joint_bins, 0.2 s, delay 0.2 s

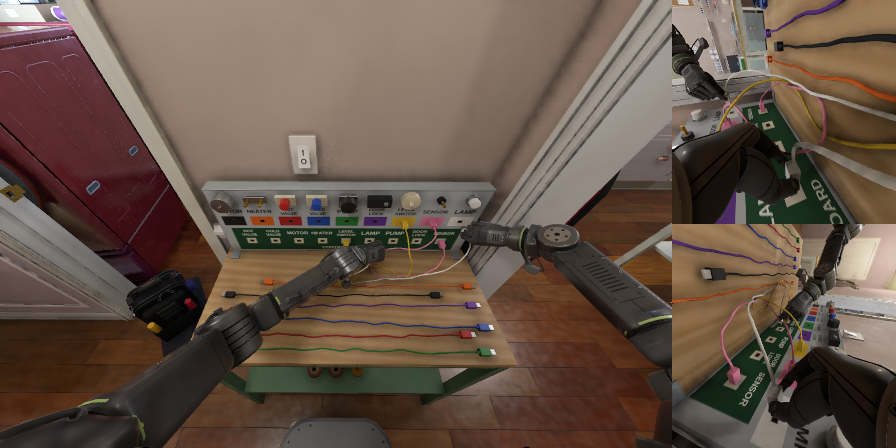R joints 28 62 -31 75 122 -45 -135, 593 -401 960, 81 0 -59, 1 100 0, 6, tips 13 26 104, 13 52 105, 6 38 53, -9 36 47, -18 35 43. L joints 40 2 -62 66 18 -26 -46, 606 -120 863, 80 0 -60, 0 100 0, 6, tips 12 -25 104, 13 -51 105, 5 -38 53, -8 -36 47, -18 -35 43. Torso joints 789. Base. Head 0 45. Camera 136 -2 1462, 71 0 -71, 0 -100 0

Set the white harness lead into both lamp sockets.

128 128 128 128 128 128 128 0 128 128 128 128 128 128 128 128 128 128 128 128 128 128 128 128 128 128 128 128 128 128 0 128 128 128 128 128 128 128 128 128 128 128 128 128 128 128 128 128 128 128 128 128
